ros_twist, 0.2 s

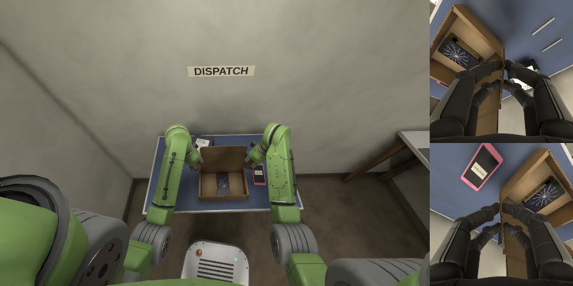R 506 -106 950, 16 15 -98, -79 62 -4, 0, tips 19 -7 147, 18 6 146, -18 8 147, -18 -5 146. L 462 153 951, 20 -8 -98, 54 84 4, 0, tips 19 9 146, 18 -5 145, -18 -6 146, -18 7 146. Base. Camera 105 10 1625, 58 8 -81, 14 -99 0

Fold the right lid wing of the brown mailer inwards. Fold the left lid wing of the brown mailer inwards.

right_twist: {linear: {x: -0.055, y: 0.037, z: -0.011}, angular: {x: 0.15, y: -0.21, z: -1.43}}
right_gripper: {position: 0.000}
right_thumb: {thumb_x: 0.000, thumb_y: -0.003, thumb_z: 0.006}
right_index: {index_x: 0.000, index_y: 0.000, index_z: 0.000}
right_middle: {middle_x: 0.000, middle_y: 0.000, middle_z: 0.000}
right_ring: {ring_x: 0.000, ring_y: 0.000, ring_z: 0.000}
left_twist: {linear: {x: -0.038, y: -0.053, z: -0.006}, angular: {x: -0.09, y: -0.22, z: 1.46}}
left_gripper: {position: 0.000}
left_thumb: {thumb_x: 0.000, thumb_y: 0.000, thumb_z: 0.000}
left_index: {index_x: 0.000, index_y: 0.000, index_z: 0.000}
left_middle: {middle_x: 0.000, middle_y: 0.000, middle_z: 0.000}
left_ring: {ring_x: 0.000, ring_y: 0.000, ring_z: 0.000}
cmd_vel: {linear: {x: 0.000, y: 0.000}, angular: {z: 0.00}}
